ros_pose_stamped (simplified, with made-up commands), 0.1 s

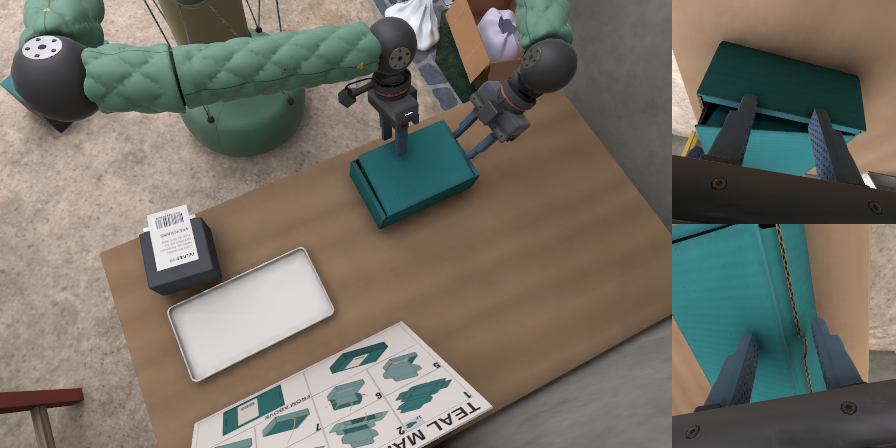R 841 1 87, 34 -5 -94, -93 15 -34, 45. L 927 124 75, -8 -48 -87, 99 -16 -1, 44. Base. Camera 1122 -373 849, -25 21 -94, 59 81 2
right_pose: {position: {x: 0.8415, y: 0.0014, z: 0.0866}, orientation: {x: -0.638, y: 0.750, z: -0.132, w: 0.114}}
right_gripper: {position: 0.0449}
left_pose: {position: {x: 0.9271, y: 0.1244, z: 0.0750}, orientation: {x: 0.735, y: 0.629, z: -0.194, w: 0.161}}
left_gripper: {position: 0.0442}
base: {forward: 0.0000, left: 0.0000, turn_left: 0.000}

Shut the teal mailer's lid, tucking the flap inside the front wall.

right_pose: {position: {x: 0.8389, y: 0.0017, z: 0.0701}, orientation: {x: -0.639, y: 0.750, z: -0.131, w: 0.112}}
right_gripper: {position: 0.0445}
left_pose: {position: {x: 0.9269, y: 0.1240, z: 0.0594}, orientation: {x: 0.738, y: 0.630, z: -0.185, w: 0.158}}
left_gripper: {position: 0.0445}
base: {forward: -0.0001, left: -0.0001, turn_left: 0.000}
